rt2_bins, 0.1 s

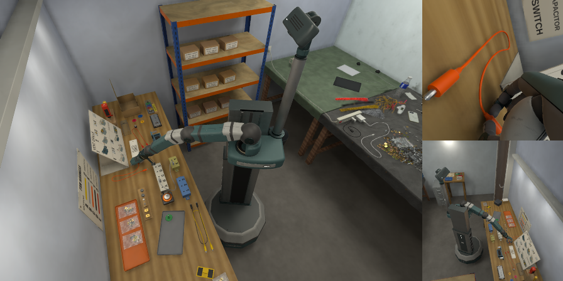R -36 -754 1, -46 -22 -86, 48 -88 -3, 1, tips 18 34 106, 19 56 108, 6 44 66. Base. Camera 866 -132 1311, -66 -6 -75, -9 100 0

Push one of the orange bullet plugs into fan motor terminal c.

0 126 127 128 124 132 132 255 128 128 128 128 128 128 128 128 128 128 128 128
